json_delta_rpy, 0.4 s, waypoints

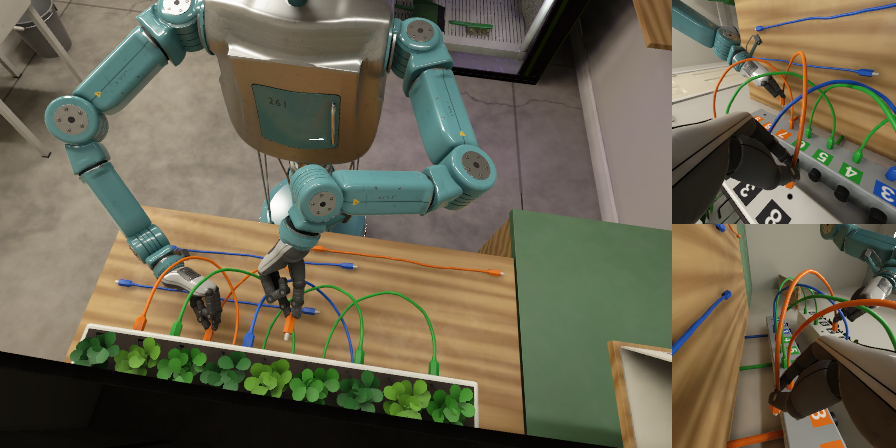R 619 -110 94, 76 32 -56, 0 87 50, 0, tips 16 38 124, 16 57 125, 7 45 65. L 607 79 291, 77 32 -56, 0 87 50, 0, tips 16 -38 125, 18 -56 127, 7 -45 63. Base. Camera 765 156 975, -44 -3 -90, -14 99 3

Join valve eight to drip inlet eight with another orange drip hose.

{"right": {"position": {"x": 24.7, "y": 1.4, "z": 33.5}, "rotation": {"roll": 0.0, "pitch": 0.0, "yaw": -0.2}, "thumb": {"thumb_x": 0.0, "thumb_y": 3.9, "thumb_z": -0.9}, "index": {"index_x": 1.0, "index_y": -4.0, "index_z": -0.8}, "middle": {"middle_x": -0.5, "middle_y": 0.0, "middle_z": 0.0}}, "left": {"position": {"x": 16.2, "y": 1.3, "z": -2.6}, "rotation": {"roll": 0.0, "pitch": -0.3, "yaw": 0.0}, "thumb": {"thumb_x": 0.0, "thumb_y": -9.5, "thumb_z": -3.0}, "index": {"index_x": -0.1, "index_y": 10.0, "index_z": -3.0}, "middle": {"middle_x": 0.0, "middle_y": 0.0, "middle_z": 1.5}}}
